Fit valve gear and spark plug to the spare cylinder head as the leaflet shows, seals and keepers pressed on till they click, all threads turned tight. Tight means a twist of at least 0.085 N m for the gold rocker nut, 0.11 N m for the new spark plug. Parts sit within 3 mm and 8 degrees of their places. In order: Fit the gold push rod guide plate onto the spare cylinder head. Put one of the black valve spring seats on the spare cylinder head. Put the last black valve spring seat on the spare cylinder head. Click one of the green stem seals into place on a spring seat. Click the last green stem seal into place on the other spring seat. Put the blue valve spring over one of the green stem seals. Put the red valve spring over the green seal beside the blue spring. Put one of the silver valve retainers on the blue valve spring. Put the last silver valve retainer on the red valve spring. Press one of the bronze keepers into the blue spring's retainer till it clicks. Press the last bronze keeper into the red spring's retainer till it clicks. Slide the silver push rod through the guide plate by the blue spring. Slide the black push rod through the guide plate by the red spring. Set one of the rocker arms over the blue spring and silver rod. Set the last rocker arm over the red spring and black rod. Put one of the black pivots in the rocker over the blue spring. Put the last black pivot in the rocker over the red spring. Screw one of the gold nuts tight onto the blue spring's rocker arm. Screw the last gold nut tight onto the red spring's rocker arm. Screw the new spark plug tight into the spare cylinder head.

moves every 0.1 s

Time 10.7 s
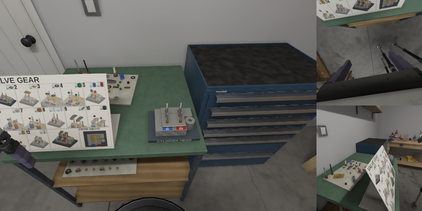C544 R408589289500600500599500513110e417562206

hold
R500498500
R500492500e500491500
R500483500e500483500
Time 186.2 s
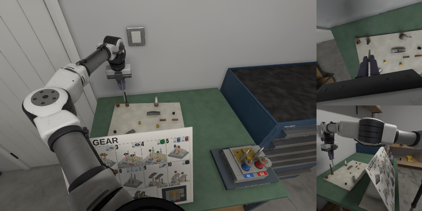C544 R455623405499600507599500514007e434565313

R547499472e492494491
R547498473e496493494
R548498473e499493497
R548499472e501493499
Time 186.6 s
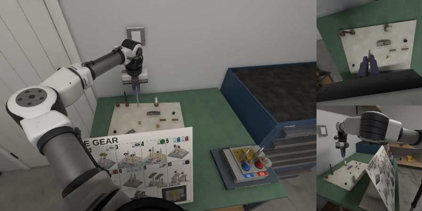C544 R475622393498600507599501514007e432561310

R548499472e503493501
R548498473e506493504
R548498473e508494506
R547498472e509495507
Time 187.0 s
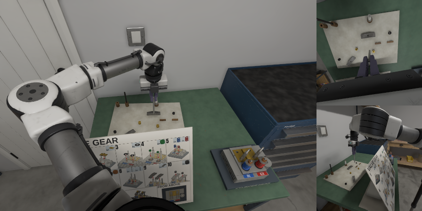C544 R493621383499600507599500514007e434558312

R547498472e512493509
R547498473
R547498473
R546498473
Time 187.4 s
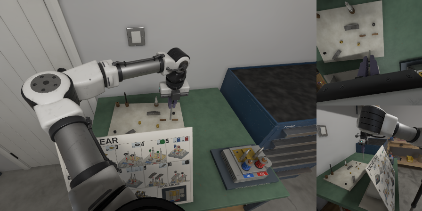C544 R516620369499600507599500514007e441556317

R546498472500500499500e522493514
R547498472e526492515
R547498472e529493516
R547498473e531495516
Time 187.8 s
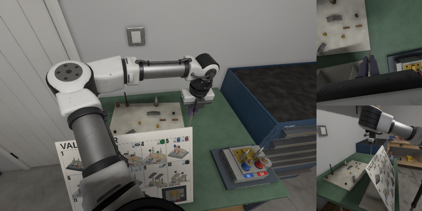C544 R536619357499600507599500514007e452553323

R547498473e534495516
R547498472e537495515
R547498472
R546498472
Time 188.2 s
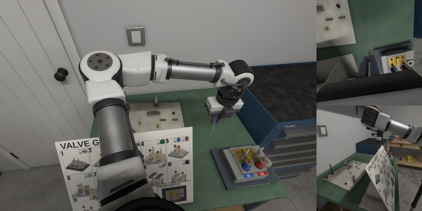C544 R554618346499600507599500514007e468551330

R546497473
R544498474e543496508
R540498476e540495505
R529498483
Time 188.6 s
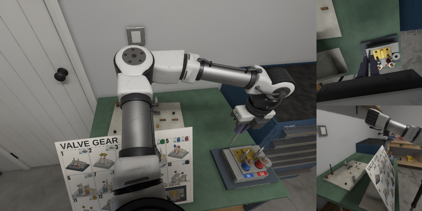C544 R575617333499600507599500514007e486549333

R518499489
R509500495
R505500497
hold
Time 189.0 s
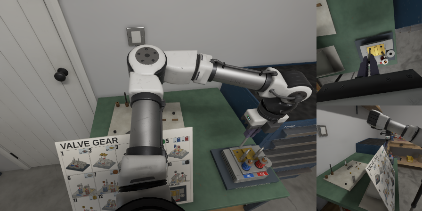C544 R580617330499600507599500514007e492549334

hold
hold
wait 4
R500508500
R500515500
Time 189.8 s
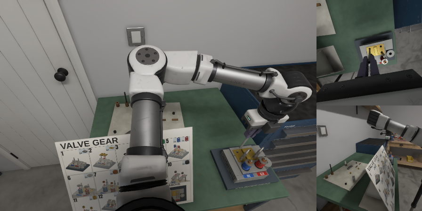C544 R580618330499600507599500514007e492550334

R501517500
R501516500
R500512500e502503501
R500508500
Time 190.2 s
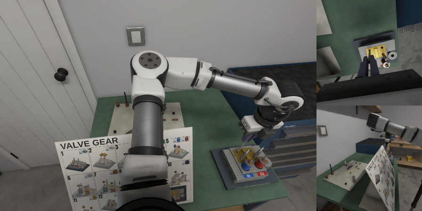C544 R580625330499600507599500514007e492553335

R500506500
R500505500
hold
R500501500
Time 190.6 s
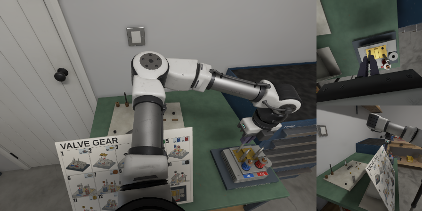C544 R580627330499600507599500514007e493554335

hold
hold
R500505500
R500512500
R500518500
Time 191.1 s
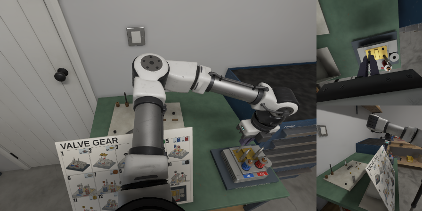C544 R581631330499600507599500514007e493555336

R500521500
R500520500e502508502
R500516500e502504501
R500508500
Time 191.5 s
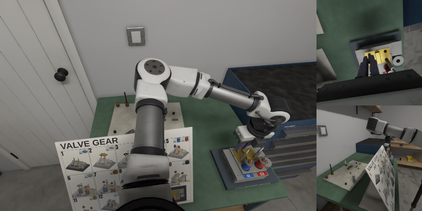C544 R581638330499600507599500514007e494559336

hold
hold
R500502500500500500509
hold
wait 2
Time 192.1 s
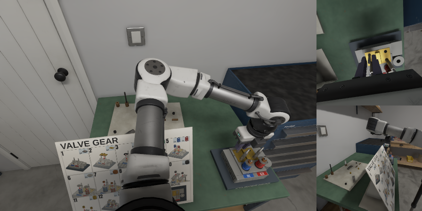C544 R580639330499600507599500514016e494559336

hold
R500499500
R500494500
R500486500
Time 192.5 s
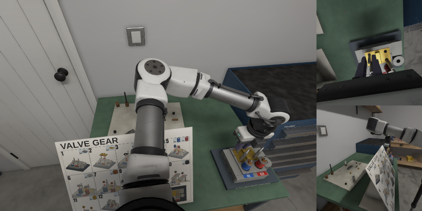C544 R581638330499600507599500514016e494559336

R500474500
R500461500
R491461506500500500506e487481494
R476473516e473484493
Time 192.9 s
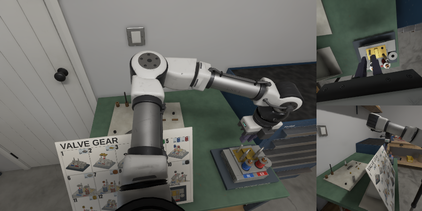C544 R579624331499600507599500514016e491552335

R463487524499500500500e462495494
R457498528e457503494
R455504530499500500500e458504492
R454505530e460505490
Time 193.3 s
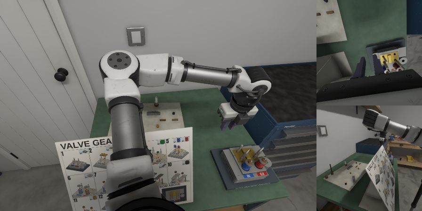C544 R562621342500600506599499514022e473552332

R454505530499500501500e461504488
R454505530
R454504530
R454504530499500500500
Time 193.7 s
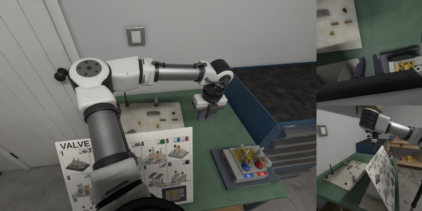C544 R542623356499600505599500513022e457554326

R454505530e472505486
R455505530
R455504530
R454505529
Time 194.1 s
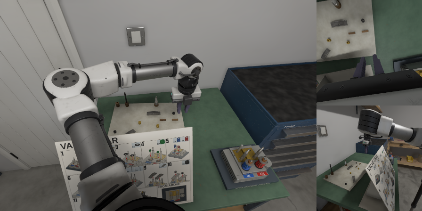C544 R523625369500600504599500513022e445558321

R454505529499499500500e484506490
R454504530e487504491
R455504530
R455505529499500501500
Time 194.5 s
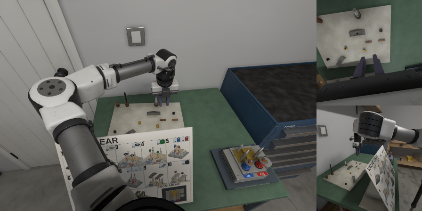C544 R503627382500600503599499514022e439561317

R454505530
R454504530e497506499
R454504530500500500500e499505500
R455504530e502506503
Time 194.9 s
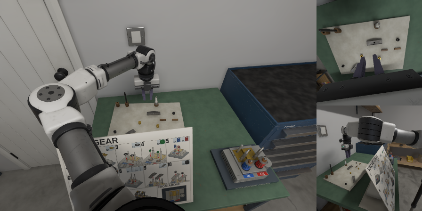C544 R483629395500600501599500514022e438564316

R455504529500500500500
R455504529
R456505529
R459504528499500501500
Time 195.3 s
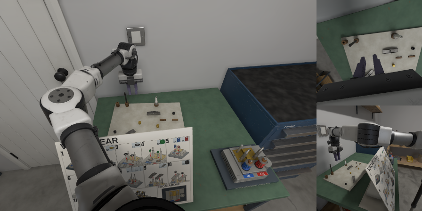C544 R463631408501600501599499514022e441569320

R467503523
R478502515
R487501509
R494500505
